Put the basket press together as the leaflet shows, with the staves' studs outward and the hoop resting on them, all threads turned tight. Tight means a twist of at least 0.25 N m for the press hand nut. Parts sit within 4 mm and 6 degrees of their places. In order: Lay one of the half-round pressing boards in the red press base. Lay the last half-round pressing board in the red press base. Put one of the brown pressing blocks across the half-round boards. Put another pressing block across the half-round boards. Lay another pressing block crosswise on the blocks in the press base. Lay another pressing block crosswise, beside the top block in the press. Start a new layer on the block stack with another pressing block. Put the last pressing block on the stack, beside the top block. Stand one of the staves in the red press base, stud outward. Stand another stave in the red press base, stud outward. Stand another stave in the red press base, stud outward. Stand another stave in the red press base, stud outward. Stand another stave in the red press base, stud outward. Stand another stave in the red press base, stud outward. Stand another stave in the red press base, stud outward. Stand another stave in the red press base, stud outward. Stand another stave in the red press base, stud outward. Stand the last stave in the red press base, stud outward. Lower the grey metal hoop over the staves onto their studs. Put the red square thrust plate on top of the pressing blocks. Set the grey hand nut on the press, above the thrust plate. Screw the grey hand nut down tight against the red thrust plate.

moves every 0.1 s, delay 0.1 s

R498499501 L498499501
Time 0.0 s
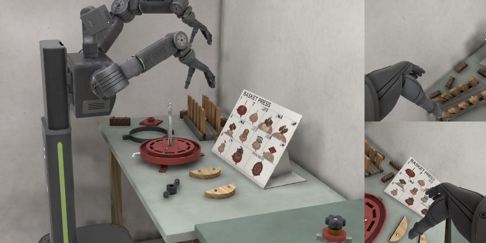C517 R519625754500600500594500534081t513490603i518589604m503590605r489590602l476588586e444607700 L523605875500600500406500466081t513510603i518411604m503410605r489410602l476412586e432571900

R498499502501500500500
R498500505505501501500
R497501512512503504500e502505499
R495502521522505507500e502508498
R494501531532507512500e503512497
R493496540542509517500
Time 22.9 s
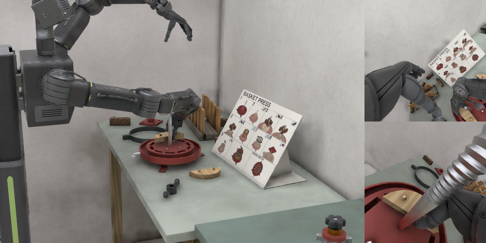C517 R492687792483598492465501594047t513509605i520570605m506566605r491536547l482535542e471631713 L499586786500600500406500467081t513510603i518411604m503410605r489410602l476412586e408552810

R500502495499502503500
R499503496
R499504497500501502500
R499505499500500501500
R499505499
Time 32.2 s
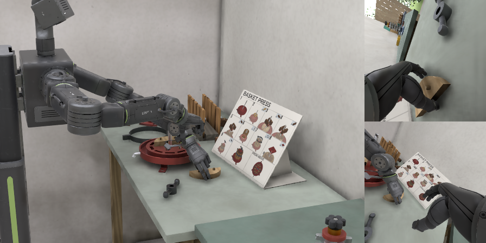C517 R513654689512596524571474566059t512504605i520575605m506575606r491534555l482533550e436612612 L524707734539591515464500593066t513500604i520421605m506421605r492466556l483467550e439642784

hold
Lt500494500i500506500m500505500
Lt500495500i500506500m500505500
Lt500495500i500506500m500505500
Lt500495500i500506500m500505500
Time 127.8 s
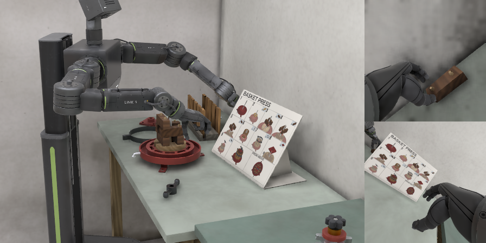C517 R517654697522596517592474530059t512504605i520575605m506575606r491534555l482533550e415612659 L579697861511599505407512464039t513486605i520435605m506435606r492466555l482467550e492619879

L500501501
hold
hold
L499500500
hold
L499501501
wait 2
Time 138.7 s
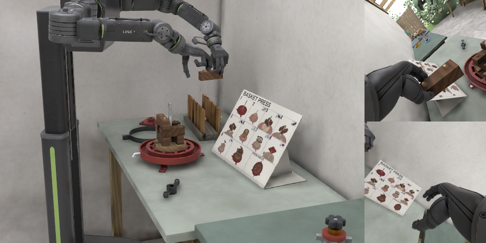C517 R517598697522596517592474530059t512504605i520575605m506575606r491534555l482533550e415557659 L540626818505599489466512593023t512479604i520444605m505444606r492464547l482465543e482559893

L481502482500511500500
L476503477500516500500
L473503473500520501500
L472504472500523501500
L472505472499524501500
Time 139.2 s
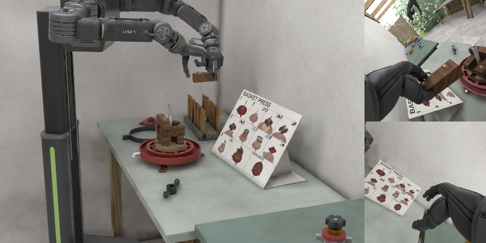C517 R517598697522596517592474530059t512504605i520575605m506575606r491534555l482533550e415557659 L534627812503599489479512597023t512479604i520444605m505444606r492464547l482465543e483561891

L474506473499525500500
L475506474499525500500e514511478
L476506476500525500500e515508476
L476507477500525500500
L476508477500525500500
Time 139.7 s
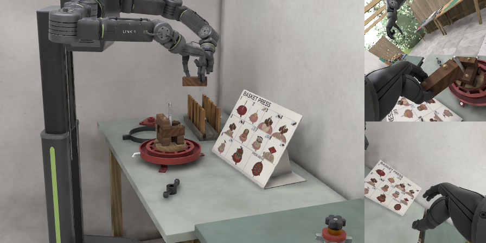C517 R517598697522596517592474530059t512504605i520575605m506575606r491534555l482533550e415557659 L523630799498599488517512598023t512479604i520444605m505444606r492464547l482465543e489566883

L477509477500525500500
L477510478500525500500
L478511478500524500500
L478513479500524500500e511512468
L479515479500524500500e511511465
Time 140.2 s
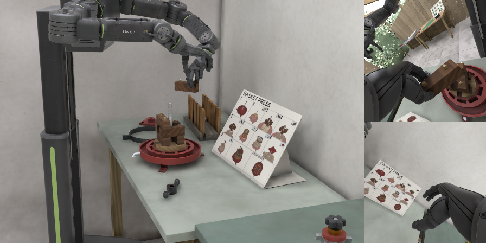C517 R517598697522596517592474530059t512504605i520575605m506575606r491534555l482533550e415557659 L514634790494599490551512585023t512479604i520444605m505444606r492464547l482465543e494571873

L479518480500525500500e510512462
L480521480500525500500e508514460
L481525482500525500500e505517460
L483529484500524500500e503519458
L485532487500523500500
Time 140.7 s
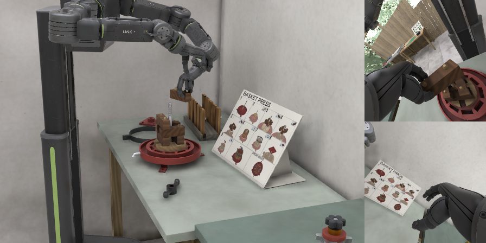C517 R517598696522596517592474530059t512504605i520575605m506575606r491534555l482533550e415557659 L506642781491599492577512563023t512479604i520444605m505444606r492464547l482465543e497576858

L488533490500521500500
L491532494500518500500
L494530496500515500500
L497525499500511499500
L498519500
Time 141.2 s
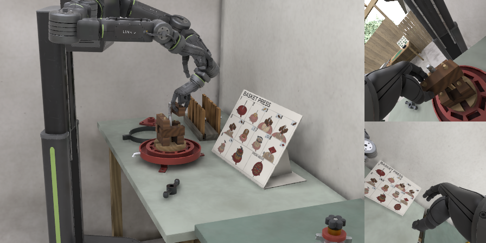C517 R517598696521596517592474530059t512504605i520575605m506575606r491534555l482533550e415557659 L501656776488599495592513538023t512479604i520444605m505444606r492464547l482465543e497584843

L499511501
hold
L499501501
hold
hold
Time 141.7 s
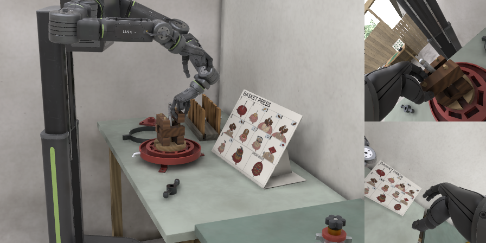C517 R517598697522596517592474530059t512504605i520575605m506575606r491534555l482533550e415557659 L501661776489599496594512532023t512479604i520444605m505444606r492464547l482465543e495587839

hold
L499500501
L498502500501499500500
L498503500502499500500
L498504500
L498505500502500500500
L498506500
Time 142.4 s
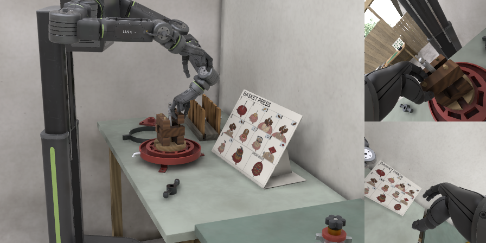C517 R517598697522596517592474530059t512504605i520575605m506575606r491534555l482533550e415557659 L501662776489599498594512534023t512479604i520444605m505444606r492464547l482465543e495588838

L498506501
L499506501
L499506501
L499506501
hold
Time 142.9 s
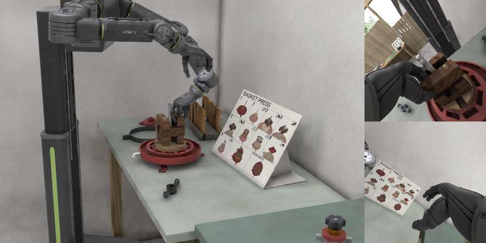C517 R517598697522596517592474530059t512504605i520575605m506575606r491534555l482533550e415557659 L501665776488599499594511533023t512479604i520444605m505444606r492464547l482465543e494590836

L499502501
hold
hold
hold
Lt501485496i499508498m500507498
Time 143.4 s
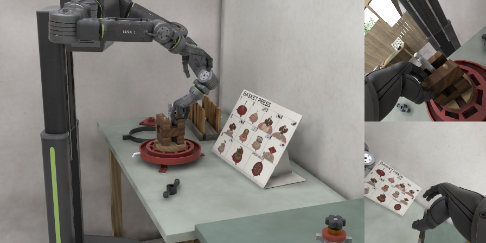C517 R517598697522596517592474530059t512504605i520575605m506575606r491534555l482533550e415557659 L501666775488599499594511533023t512479604i520444605m505444606r492464547l482465543e494590836

Lt500497500i500501500m500501500
Lt500501500i500499500m500499500
L499500502t500501500i500498500m500499500
Lt500501500i500498500m500498500
Lt500502500i500498500m500498500
Lt500504500i500496500m500495500r500501502l500501502
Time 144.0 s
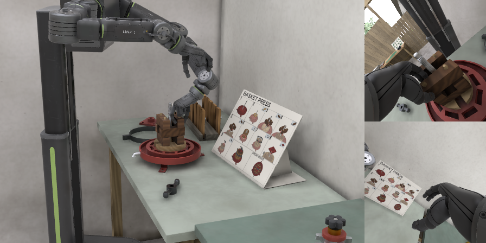C517 R517598697522596517592474530059t512504605i520575605m506575606r491534555l482533550e416557659 L501666776489599499594511533028t512482605i520441606m505441606r492464547l482465543e494590836

Lt500503500m500496499r500501503
Lr500503504l500501505
Lr500501505l500500503
L499497501t501500500l500500502e502496498
L499492501r500499503l500500501
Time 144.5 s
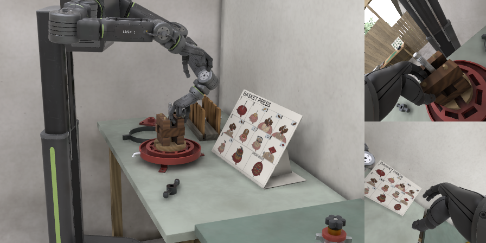C517 R517598697522596517592474530059t512504605i520575605m506575606r491534555l482533550e415557659 L501666776489599499594511533035t512485605i520437606m505437605r492466552l481466547e494590836

L499484501m500501500r500500502l500500501
L499474501500498500500l500500501
L503464503500495500500l501501502
L509455508500490499500r500500501l501501502e510474527
L518451514500484499500e510470534
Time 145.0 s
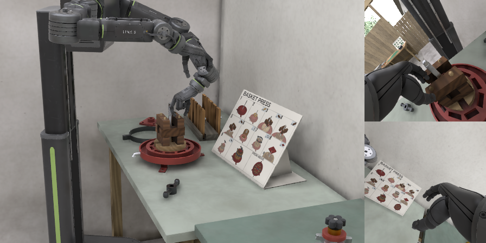C517 R517598697522596517592474530059t512504605i520575605m506575606r491534555l482533550e415557659 L501657776489599499593511536034t513485605i520437606m505438605r492466555l482467549e496586839

L527454522500480499500e507471538
L534462528500478499500t500499500e503477538
L536471533500477499500e499481538
L535480536500477499500
L532486538501477499500
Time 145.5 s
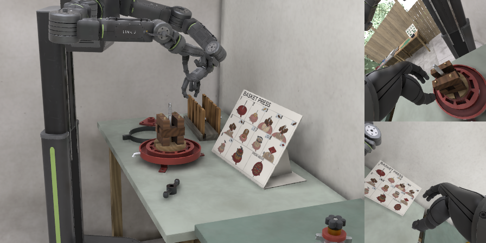C517 R517598697522596517592474530059t512504605i520575605m506575606r491534555l482533550e415557659 L514641785492600496579509561034t513484605i520437606m505438605r492466556l482467550e498575855

L529491540501477498500
L525495542501477498500
L522499543501477498500
L519502545501477499500e486494535
L516504545501477499500
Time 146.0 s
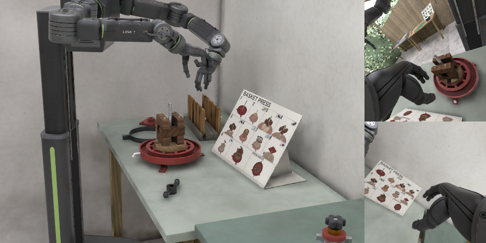C517 R517598697522596517592474530059t512504605i520575605m506575606r491534555l482533550e415557659 L524638800495600495557507582034t513484605i520437606m505438605r492466556l482467550e494572871

L512506546501477499500
L509509547502477499500
L505511547502477499500
L503515548502477499500
L499518548502476499500e476500530
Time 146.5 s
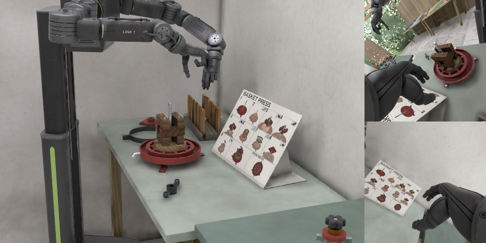C517 R517598697522596517592474530059t512504605i520575605m506575606r491534555l482533550e415557659 L530642821498600496524504597034t513484605i520437606m505438605r492466556l482467550e486571885

L496523547502477499500e475501528
L493529546502477499500e475504525
L491535542501478500500e477508520
L491540535501480500500
L492541526501483500500
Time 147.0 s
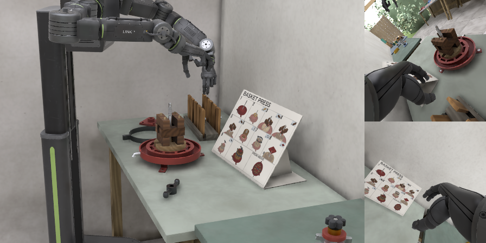C517 R517598697522596517592474530059t512504605i520575605m506575606r491534555l482533550e415557659 L528653839499600498491502600034t513484605i520437606m505438605r492466556l482467550e476572897

L494538516502487499500
L496530508501491499500
L498521503
L498513501
L499507500
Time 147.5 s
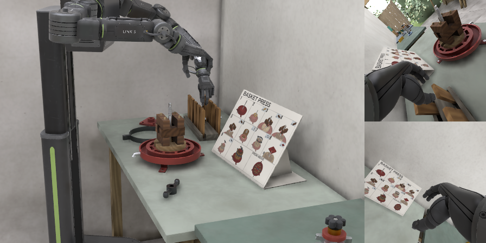C517 R517598697521596517592474530059t512504605i520575605m506575606r491534555l482533550e416557659 L526667845500600499476501597034t513484605i520437606m505438605r492466556l482467550e472578898

hold
hold
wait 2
Lt499502500i499497500m500502499
Lt500509501i498489501m499513492
Lt500518500i496481500m499521478
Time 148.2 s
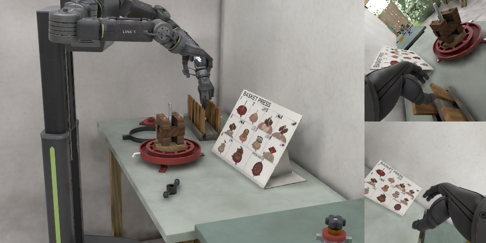C517 R517598697522596517592474530059t512504605i520575605m506575606r491534555l482533550e416557659 L527668845500600499476501597035t513485605i520435606m505440604r492466556l482467550e473579897

Lt500522498i495479498m500522466
Lt500518497i495485497m500511469
Lt500510498i498493498
Li498498499m501500492
hold
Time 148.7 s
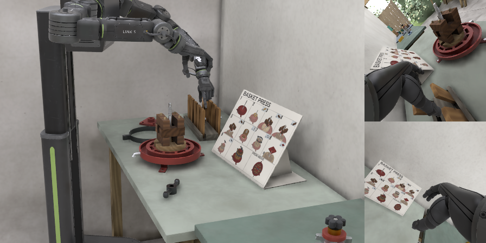C517 R517598697522596517592474530059t512504605i520575605m506575606r491534555l482533550e416557659 L527668845500600499476501597060t513510603i514411604m505463565r492466556l482467550e473579897

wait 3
Lt500493502i500506502
Lt500487502i500514502
Lt500484501i500516501
Li500512500
Lt500492500i500504500
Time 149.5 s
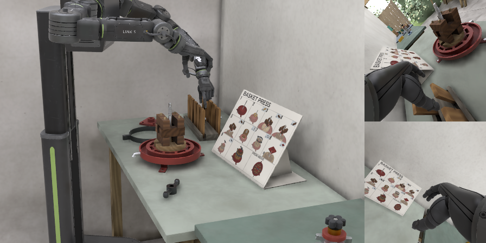C517 R517598697522596517592474530059t512504605i520575605m506575606r491534555l482533550e416557659 L527668845500600499476501597042t513498605i513425606m505463563r492466556l482467550e473579897

Lt500496500i500503500
Lt500495500i500506500
Lt500501500i500501500
Lt500496500i500505500
L499503501t500501500i500498500
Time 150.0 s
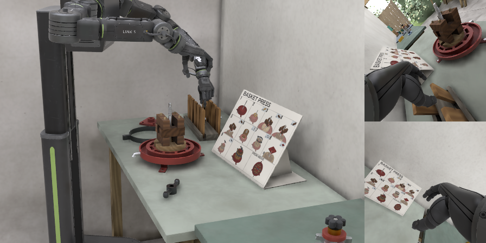C517 R517598697522596517592474530059t512504605i520575605m506575606r491534555l482533550e416557659 L527668845500600499476501597030t513490605i513432605m505463563r492466556l482467550e473579897

L499507501
L499514500501500500500
L500518500i500499500
L499518500
L499514501
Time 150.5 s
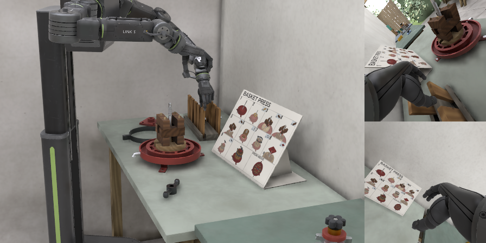C517 R517598697522596517592474530059t512504605i520575605m506575606r491534555l482533550e416557659 L527673845500600500476500597031t513490605i513431605m505463563r492466556l482467550e473582896

L499508500500500500500
hold
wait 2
Lt500498500i500502500
Lt500495500i500505500
hold
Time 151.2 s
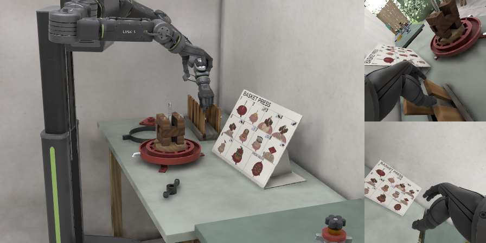C517 R517598697522596517592474530059t512504605i520575605m506575606r491534555l482533550e416557659 L527676845500600500476500597030t513490605i513431605m505463563r492466556l482467550e473584894

Lt500495500i500505500
Lt500496500i500505500
Lt500495500i500505500
Lt500497499i500504499
Lt501492498i501508498m500500498r500500498l500500499
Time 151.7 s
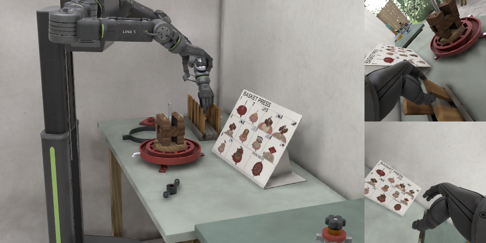C517 R517598697522596517592474530059t512504605i520575605m506575606r491534555l482533550e416557659 L527676845500600500476500597022t513485605i512437606m505463563r492466556l482467550e473584894

L499499501t501488497i502512497m500500497l501500498
L499495501r500500497
L499489501t501487498m500500497l501500498e502490503
L499477500r500500498l500500498
L499467499m500500497r500500498l500500498
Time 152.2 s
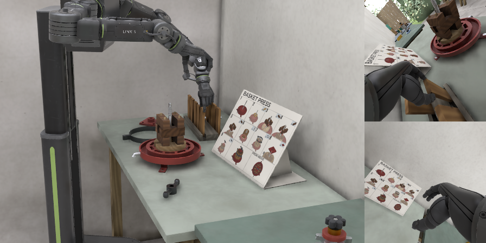C517 R517598697522596517592474530059t512504605i520575605m506575606r491534555l482533550e416557659 L527674845500600500476500597021t513484604i513438605m505463559r492466553l483467547e473583894

L498460495
L496457489500499500500i501512498m500500497r500500498l500500498
L492458475
L487461460500498500500t501488498m500500498r500500498l500499498e510473499
L484468447499498500500e517475491
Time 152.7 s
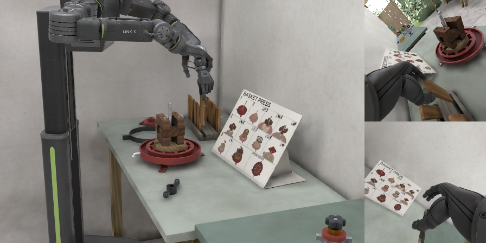C517 R517598697522596517592474530059t512504605i520575605m506575606r491534555l482533550e415557659 L525658840500600501475500597021t513484604i513438605m505463555r492466550l482467545e473573899

L481474440499497501500m500499498r500499498e525474482
L480482436499497501500e529481474
L479487434500497501500e529491470
L479492434500497500500
L478497433499497500500
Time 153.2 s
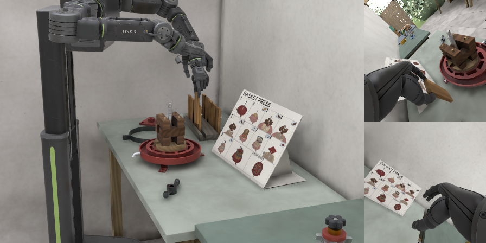C517 R517599697521596517592474530059t512504605i520575605m506575606r491534555l482533550e416556659 L519649815500600501472499596021t513484604i513438605m505462553r492465548l482466543e482564892

L479505435499497500500
L480513439499497500500
L485518452499497500500
L490521467
L494521483
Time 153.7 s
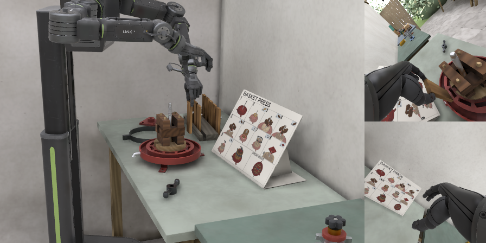C517 R517598697521596517592474530059t512504605i520575605m506575606r491534555l482533550e415557659 L512652792499600501468499595021t513484604i513438605m505462553r492465548l482466543e490573878

L496519493
L498515499
L499512501
L500507501
L499504501
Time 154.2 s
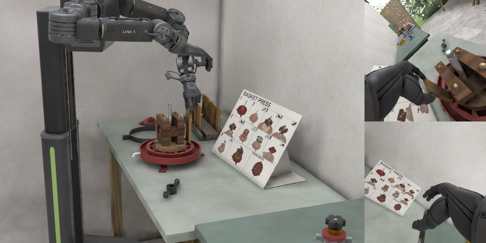C517 R517598697522596517592474530059t512504605i520575605m506575606r491534555l482533550e415557659 L511660787499600500467500594021t513484604i513438605m505462553r492465548l482466543e490580873

hold
hold
hold
hold
L499500501500499500500
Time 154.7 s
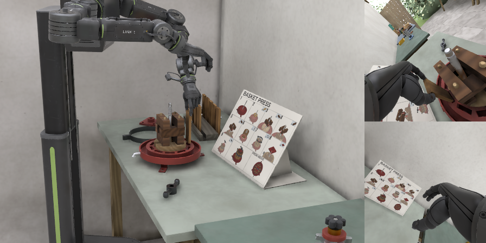C517 R517598697522596517592474530059t512504605i520575605m506575606r491534555l482533550e415557659 L511661787500600500467500594021t513484604i513438605m505462553r492465548l482466543e490581873

L498502501
L498504502499499500500
L498504502499499500500
L498505502
L498505502
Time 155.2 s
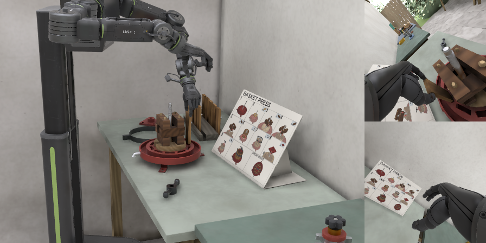C517 R517598697522596517592474530059t512504605i520575605m506575606r491534555l482533550e415557659 L510662787499600500466500594021t513484604i513438605m505462553r492465548l482466543e490582873

L499505501
L499505501
L499506501
L499506501
L499506501
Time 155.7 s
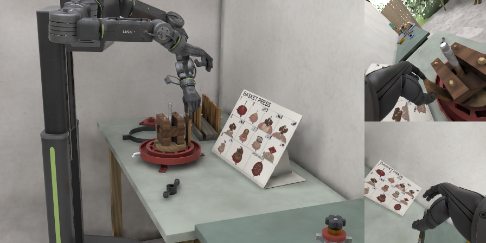C517 R517598697522596517592474530059t512504605i520575605m506575606r491534555l482533550e415557659 L510665787499600499466500594021t513484604i513438605m505462553r492465548l482466543e489584873

L499506501
L498506501
L498505501
L499505501
L499505501
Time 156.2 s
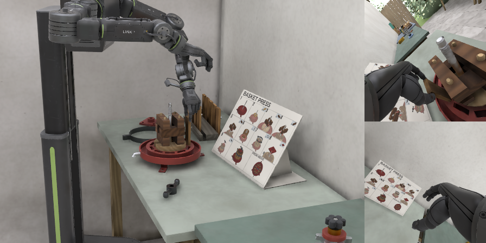C517 R517598697522596517592474530059t512504605i520575605m506575606r491534555l482533550e415557659 L510668787499600499466500594021t513484604i513438605m505462553r492465548l482466543e489586872

L499504501
L499502501
hold
hold
Lt501493499i500507499
Lt500499500i500501500
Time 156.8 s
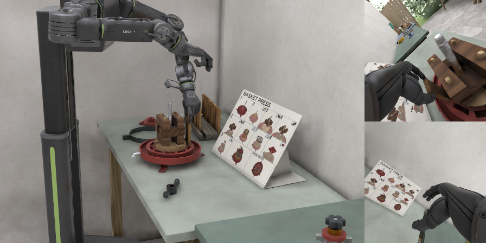C517 R517598697522596517592474530059t512504605i520575605m506575606r491534555l482533550e415557659 L510669787499600499466500594021t513484604i513438605m505462553r492465548l482466543e489587872

Lt500501500i500499500
Lt500501500i500498500
Lt500502500i500498500
Lt500503500i500498500
Lt500502500
Lm500501503r500500502l500500501
